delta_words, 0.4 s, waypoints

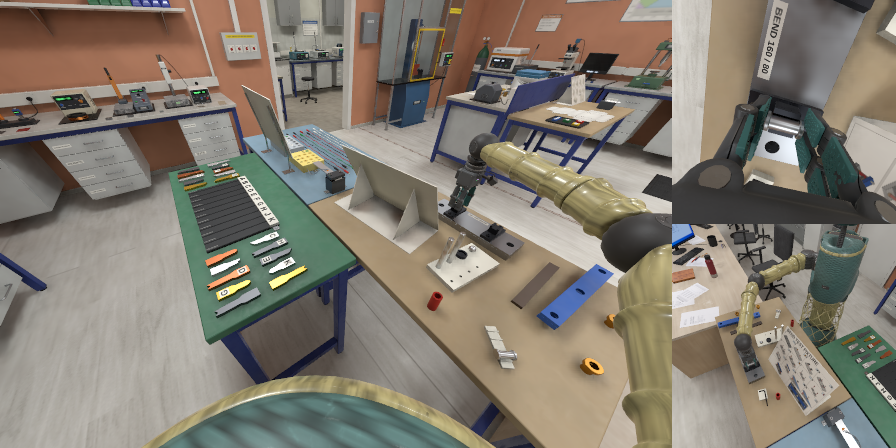R 500 529 745, 0 100 0, -83 0 -56, 42. Base. Camera 613, 0 65 76, 100 0 0

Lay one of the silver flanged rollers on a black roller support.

R left 1 open 17 B500500500
